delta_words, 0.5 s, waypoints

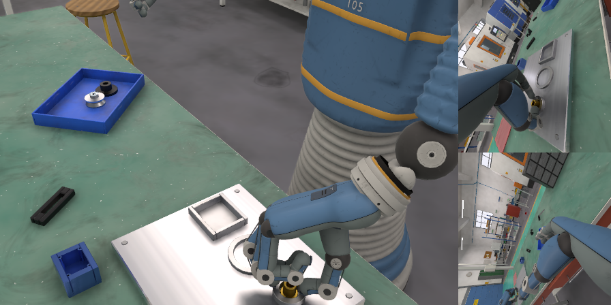R -197 371 1351, 22 -4 -97, -88 43 -22, 154, tips 26 -17 196, 37 167 198, 7 168 200, -22 168 194. L 102 610 449, -14 93 -34, 97 5 -26, 14, tips 29 -47 176, 31 -104 178, 11 -70 120, -19 -65 106. Camera 628, 0 59 81, 100 -1 0

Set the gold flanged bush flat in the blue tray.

R right 0 tipaway 0t500500500 L down 1 tipaway 0 close 8t500496500i501507500m500500500r500500500
